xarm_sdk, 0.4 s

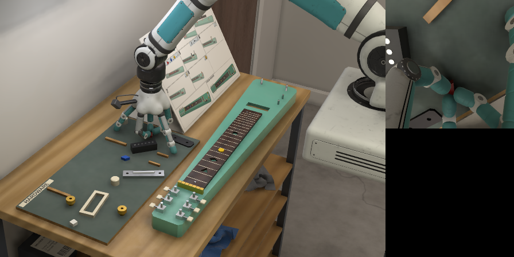R 654 -31 18, 0 0 -100, -11 -99 0, 9, tips 0 -12 132, 96 -31 142, 8 10 133, -8 9 132, -100 -33 140. Base. Camera -56 1243 976, 35 -77 -54, -90 -44 4
arm.set_servo_cartesian([654.3, -30.8, 17.5, 179.9, 0.0, -6.2])
arm.set_gripper_position(46)
arm.move_thumb(0.0, -12.2, 131.6)
arm.move_index(96.1, -31.3, 141.6)
arm.move_middle(8.1, 9.8, 132.6)
arm.move_ring(-7.5, 9.4, 132.3)
arm.move_little(-100.1, -32.6, 139.8)
base.move(0.0, 0.0, 0.0)

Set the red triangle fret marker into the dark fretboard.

arm.set_servo_cartesian([648.5, -28.1, 46.0, 179.9, 0.1, -6.2])
arm.set_gripper_position(0)
arm.move_thumb(0.0, -9.1, 129.5)
arm.move_index(89.4, -28.8, 144.6)
arm.move_middle(4.5, 6.1, 129.0)
arm.move_ring(-3.5, 7.4, 130.3)
arm.move_little(-99.2, -32.6, 139.8)
